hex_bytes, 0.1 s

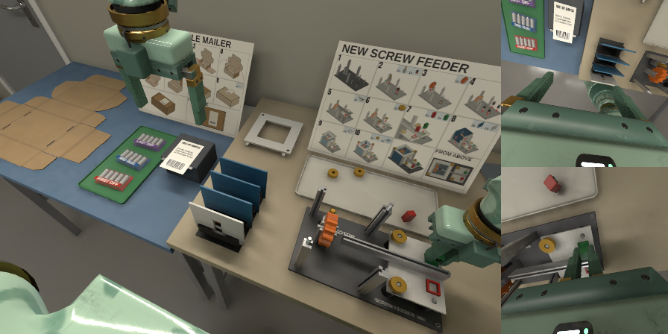R 356 460 168, -1 100 0, 92 1 -38, 13. L -138 249 344, 0 100 0, 92 0 -39, 110. Base. Camera 1383, 0 76 65, 100 0 0

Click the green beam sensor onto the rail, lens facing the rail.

80B7FB826800800800FF8800800800800800800000800800800
